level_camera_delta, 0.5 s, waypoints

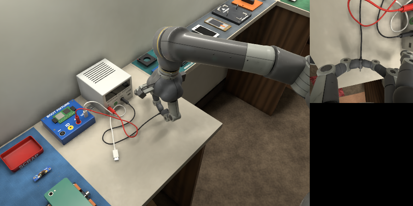R 25 713 615, -8 100 2, -52 -6 85, 2, tips 0 -15 158, 30 113 166, 0 10 161, -30 110 168. Camera 754, 0 74 68, 100 0 0

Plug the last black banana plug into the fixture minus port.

R456462467523547513498t500507496i500486508m500489493r500486508
